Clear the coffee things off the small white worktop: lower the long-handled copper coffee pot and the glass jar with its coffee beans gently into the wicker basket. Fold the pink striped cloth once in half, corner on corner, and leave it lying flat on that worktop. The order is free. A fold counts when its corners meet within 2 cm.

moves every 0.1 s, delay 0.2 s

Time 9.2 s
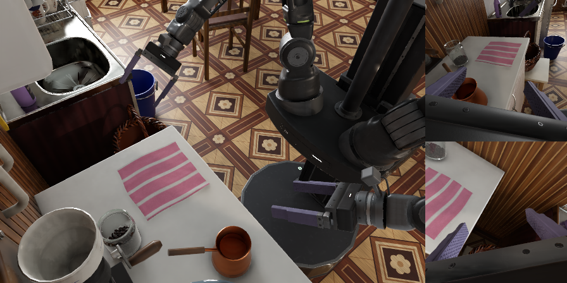C551 R443661426440563451420450533110e551571481 L543653335420546539557537573110e646572356

R482518461495509494500e456526505
R488517465495509491500e460528506
R494516468495508490500e464530506
R500516472494507488500e468531507
R505514475494506487500e473530506
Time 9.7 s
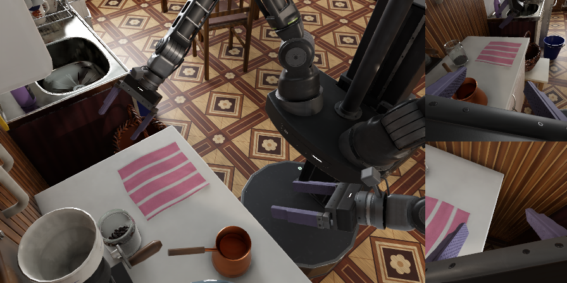C551 R431672404439566456422461548110e525583483 L543653335420546539557537573110e646572356

R508511478494505487500e477528505
R510509481495504487500e481526505
R511506485495503488500e484523504
R510504488496502490500e488519504
R508502491497501492500e491516503
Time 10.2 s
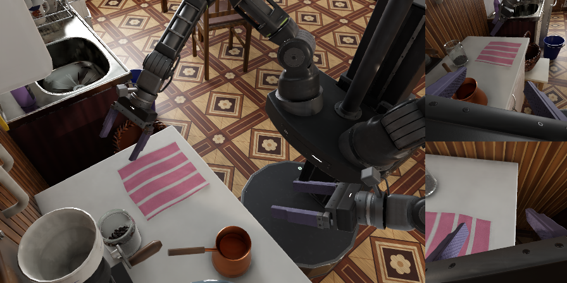C551 R433680390452575455421486560110e511599486 L543653335420546539557537573110e647572356

R506501495498501494500e494512502
R504500497498500497500
R502499499499500499500
hold
hold
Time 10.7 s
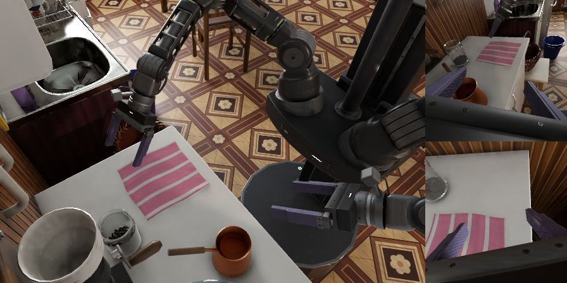C551 R436682386462579452422500562110e507607488 L543653335420546539557537573110e646572356

hold
hold
hold
R502498501
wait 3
R501499500500500500460 L496500504501497498460
R501499500500500500460 L490502509502494496460
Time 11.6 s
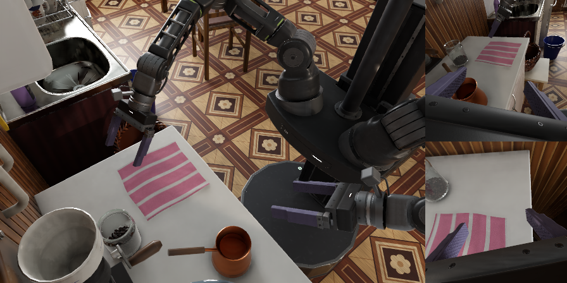C551 R437681386462579452422500562110e507606488 L543653335420546539557537573110e646572356

R501499501500500500460 L485503514504492493460
R501499501500500500460 L481505517505489491460
R501499500500500500460 L478506520505487492460
R501499500500500500460 L477506521505486492460
R500499500500500500460 L478505521506485493460
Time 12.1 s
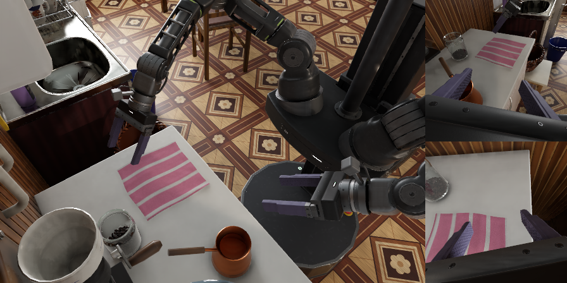C551 R437681386462579452422500562087e507606488 L536655340421552532551527582086e648572358

R500499501500500501467 L478506522506484493468
L478506522505484494500
R501499500500500500500 L478506522504485495500
L483505518503488496500
L488503514502491498500
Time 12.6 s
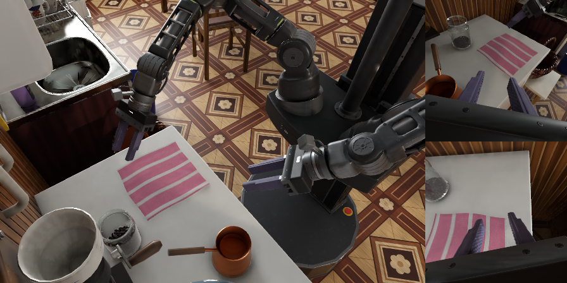C551 R436681386461579452422500562042e507606488 L523658352422561516529512595041e645571358

R502499500 L491501512502492499500
L490501511502493499500
L489503513502492498500
L486505518502490497500
L482505522502488497500
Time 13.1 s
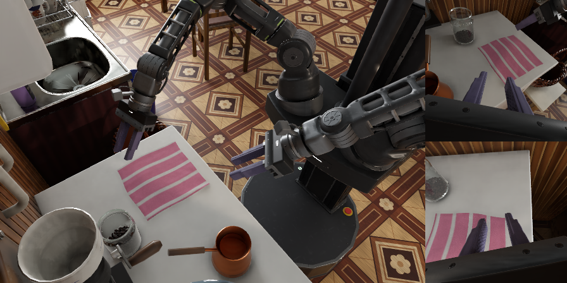C551 R437681386462579452422500562036e507606487 L515661360423564505511506599036e637570358

L478507528502486497500
L474509533502485498500
L472510537502486498500
L472510538502487499500
L473511539501489499500
